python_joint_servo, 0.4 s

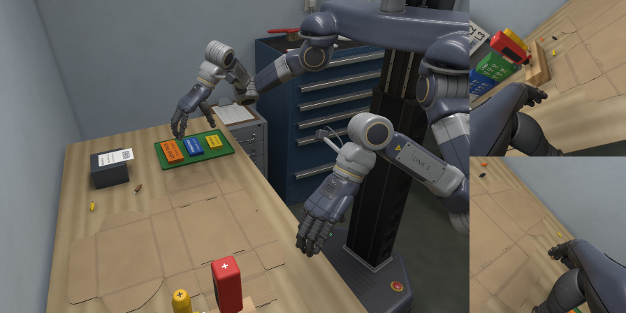R joints 53 60 -52 106 45 -98 24, 515 -273 992, 0 0 -100, 100 0 0, 96, tips 15 -12 123, 21 106 124, 4 106 125, -13 107 122, -28 104 102. L joints 52 56 -63 112 40 -100 32, 481 225 942, -9 5 -100, -100 2 9, 96, tips 15 12 123, 21 -106 124, 4 -106 125, -13 -107 122, -28 -104 102. Torso joints 539. Base. Camera 902 572 1480, -44 -72 -54, -83 55 -6
right.servo_j([0.919, 1.047, -0.900, 1.842, 0.779, -1.705, 0.421])
right.gripper.move(0.096)
right.move_thumb(0.015, -0.012, 0.123)
right.move_index(0.021, 0.106, 0.124)
right.move_middle(0.004, 0.106, 0.125)
right.move_ring(-0.013, 0.107, 0.122)
right.move_little(-0.028, 0.104, 0.102)
left.servo_j([0.900, 0.977, -1.093, 1.948, 0.698, -1.738, 0.559])
left.gripper.move(0.096)
left.move_thumb(0.015, 0.012, 0.123)
left.move_index(0.021, -0.106, 0.124)
left.move_middle(0.004, -0.106, 0.125)
left.move_ring(-0.013, -0.107, 0.122)
left.move_little(-0.028, -0.104, 0.102)
torso.move(0.539)
base.move(0.000, 0.000, 0.000)

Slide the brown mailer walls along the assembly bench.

right.servo_j([0.911, 1.067, -0.886, 1.837, 0.793, -1.719, 0.426])
left.servo_j([0.893, 0.993, -1.075, 1.947, 0.715, -1.753, 0.561])
torso.move(0.495)
